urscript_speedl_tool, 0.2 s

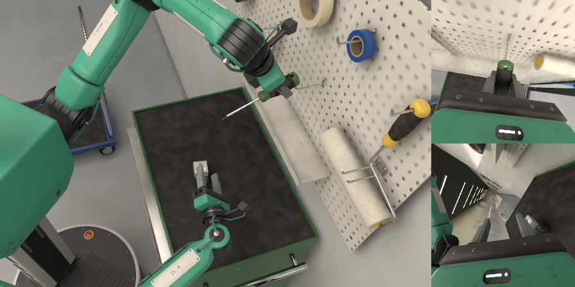R 29 990 578, -14 3 99, 65 76 7, 60. L 194 656 625, 57 79 22, 34 2 -94, 32. Camera 1168, 4 82 57, 100 -5 0

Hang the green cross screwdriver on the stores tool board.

speedl(in_tool([0.000, 0.000, 0.000, 0.00, 0.00, 0.00]), a=5) # right
rq_move(117) # right
speedl(in_tool([-0.004, -0.001, 0.019, 0.00, 0.00, 0.00]), a=5) # left
rq_move(255) # left
